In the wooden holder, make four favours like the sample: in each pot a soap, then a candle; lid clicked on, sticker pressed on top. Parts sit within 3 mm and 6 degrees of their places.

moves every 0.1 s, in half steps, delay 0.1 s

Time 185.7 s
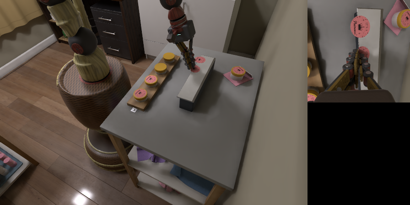C549 R531625413530594483582466455000e424504441

hold
hold
hold
R496474499
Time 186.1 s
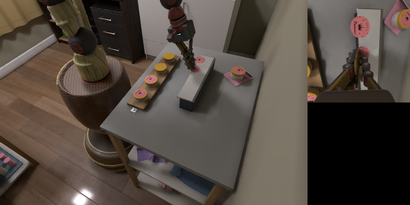C549 R531625413530594484582466455000e424504441

R490454502
R469450510502500502500
R444466518503500506500
R419484527504500509500
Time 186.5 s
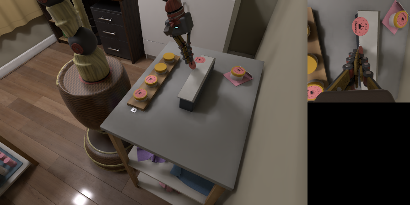C549 R527617414529594484582467454000e418503443

R404498534506500511500
R401510534506500511500
R406516533506500511500
R423516526506500511500
